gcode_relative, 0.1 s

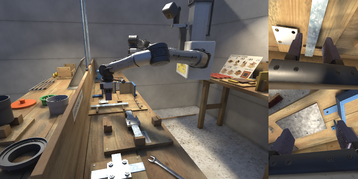R 484 -84 264, 0 0 -100, 0 100 0, 94. L 638 329 78, 0 0 -100, -21 98 0, 46. Base. Camera 462 1196 394, 1 -96 -29, -100 -1 0

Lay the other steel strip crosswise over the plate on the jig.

T2 G91 G1 X-14.7 Y-4.1 Z-6.8 A0.0 B0.0 C0.5 S45.7
